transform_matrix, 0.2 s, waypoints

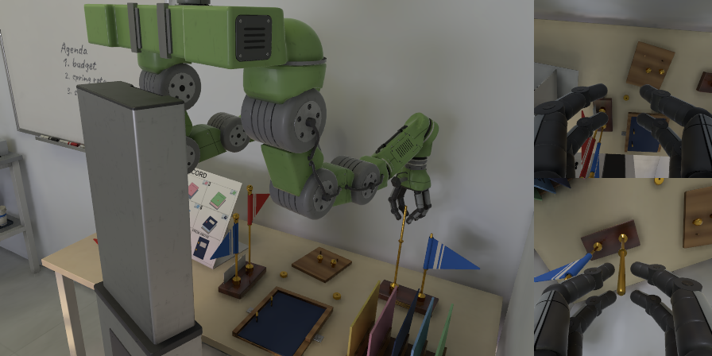R 619 -162 269, 0 -1 -100, 3 100 -1, 16, tips 18 -16 146, 18 16 147, -18 16 147, -18 -16 147. L 547 195 333, 0 0 -100, 35 -94 0, 34, tips 18 25 147, 18 -25 146, -18 -25 146, -18 25 146. Base. Camera -428 -737 815, 62 70 -36, 75 -66 2
right matrix: -1.000 0.028 0.004 0.619 0.028 1.000 -0.006 -0.162 -0.004 -0.006 -1.000 0.269; gripper: 0.016; thumb: 0.018 -0.016 0.146; index: 0.018 0.016 0.147; middle: -0.018 0.016 0.147; ring: -0.018 -0.016 0.147
left matrix: 0.935 0.354 0.000 0.547 0.354 -0.935 -0.001 0.195 -0.001 0.001 -1.000 0.333; gripper: 0.034; thumb: 0.018 0.025 0.147; index: 0.018 -0.025 0.146; middle: -0.018 -0.025 0.146; ring: -0.018 0.025 0.146
base: 0.000 0.000 0.000

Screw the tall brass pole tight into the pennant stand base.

right matrix: -0.877 -0.480 0.004 0.617 -0.480 0.877 -0.006 -0.155 0.000 -0.007 -1.000 0.269
left matrix: 0.935 0.354 0.001 0.547 0.354 -0.935 -0.002 0.195 0.000 0.002 -1.000 0.333; gripper: 0.035; index: 0.018 -0.025 0.147; middle: -0.018 -0.025 0.147; ring: -0.018 0.025 0.147
